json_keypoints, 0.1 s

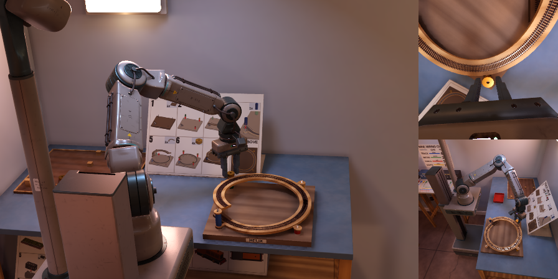R 557 -168 82, -1 0 -100, -64 77 1, 32. Base. Camera -1141 -486 1039, 88 20 -44, 20 -98 -5
{"arm": {"points": [558.0, -168.1, 202.2, 573.5, -188.1, 82.0, 539.9, -147.9, 82.4]}, "base": [0.0, 0.0, 0.000]}

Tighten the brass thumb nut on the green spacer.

{"arm": {"points": [558.0, -167.2, 202.4, 580.8, -178.2, 82.2, 532.8, -157.2, 82.6]}}
